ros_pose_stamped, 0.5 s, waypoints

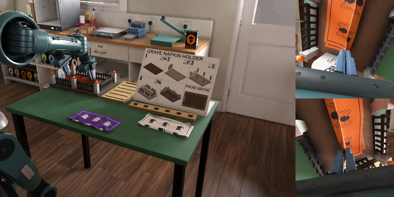R 651 -55 72, 31 -1 -95, 95 0 31, 7. L 651 131 74, 32 1 -95, -95 0 -32, 2. Base. Camera -550 -980 634, 82 38 -42, 43 -90 2
right_pose: {position: {x: 0.6506, y: -0.0549, z: 0.0716}, orientation: {x: 0.697, y: 0.699, z: 0.110, w: 0.114}}
right_gripper: {position: 0.0070}
left_pose: {position: {x: 0.6506, y: 0.1309, z: 0.0739}, orientation: {x: -0.699, y: 0.697, z: -0.112, w: 0.116}}
left_gripper: {position: 0.0019}
base: {forward: 0.0000, left: 0.0000, turn_left: 0.000}

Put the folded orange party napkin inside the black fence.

right_pose: {position: {x: 0.6345, y: -0.0536, z: 0.0576}, orientation: {x: 0.701, y: 0.703, z: 0.085, w: 0.088}}
right_gripper: {position: 0.0069}
left_pose: {position: {x: 0.6353, y: 0.1303, z: 0.0599}, orientation: {x: -0.703, y: 0.700, z: -0.090, w: 0.089}}
left_gripper: {position: 0.0043}
base: {forward: 0.0000, left: -0.0001, turn_left: 0.000}
